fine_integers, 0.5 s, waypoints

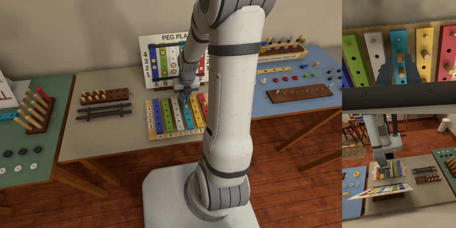R 483 -8 49, 1 0 -100, -1 -100 0, 20. Base. Camera -7 138 675, 55 -9 -83, -16 -99 0
48261,-847,4914,-31406,114,-217,1953,0,0,0

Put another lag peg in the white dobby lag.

53080,17411,6414,-31348,115,-101,2354,-17,0,0
